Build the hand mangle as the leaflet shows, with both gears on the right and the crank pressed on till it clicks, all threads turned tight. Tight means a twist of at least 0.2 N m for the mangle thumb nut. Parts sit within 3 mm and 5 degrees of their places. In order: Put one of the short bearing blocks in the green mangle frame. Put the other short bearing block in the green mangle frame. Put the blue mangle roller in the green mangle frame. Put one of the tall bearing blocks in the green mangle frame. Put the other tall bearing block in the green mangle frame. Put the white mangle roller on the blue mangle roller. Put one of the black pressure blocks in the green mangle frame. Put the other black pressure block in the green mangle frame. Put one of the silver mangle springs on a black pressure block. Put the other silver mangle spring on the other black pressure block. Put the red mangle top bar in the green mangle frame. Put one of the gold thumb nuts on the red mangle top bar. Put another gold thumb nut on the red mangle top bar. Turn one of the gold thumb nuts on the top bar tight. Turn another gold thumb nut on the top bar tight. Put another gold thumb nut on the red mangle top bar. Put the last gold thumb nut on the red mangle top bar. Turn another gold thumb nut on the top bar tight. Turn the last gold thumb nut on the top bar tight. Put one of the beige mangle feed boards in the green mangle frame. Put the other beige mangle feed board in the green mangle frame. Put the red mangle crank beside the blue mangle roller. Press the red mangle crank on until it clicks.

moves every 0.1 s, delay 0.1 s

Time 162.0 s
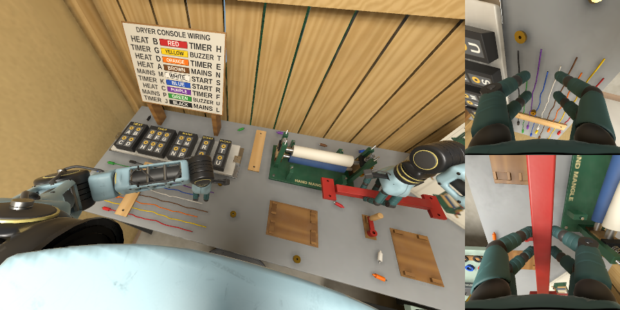C557 R611633308500600499518501598021t519481630i519518631m481519630r481481630e623574233 L473660318486598513508514401035t518526631i519474631m481474631r481526631e409595285

R464478563501502499500 L518517522495457489500
R464478563501502499500 L518516522496457489500
R464477563501502499500 L517516520497460489500
R464477563501502499500 L514514517497465491500
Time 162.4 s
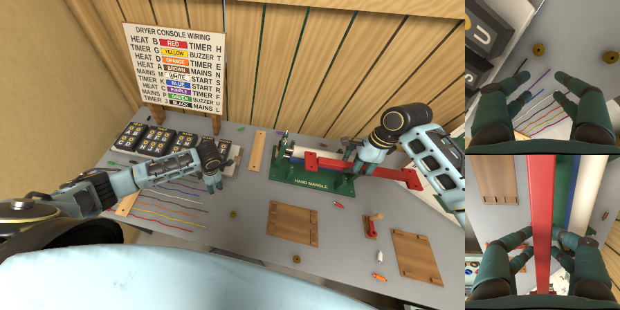C557 R599626330500600499520501598021t519481630i519518631m481519630r481481630e612579255 L480666325495600502558504418035t518526631i519474631m481474631r481526631e418600286

R464478562501502499500 L509509511499477494500
R466482558 L504505505500489497500
R474496544501501499500
R483510528
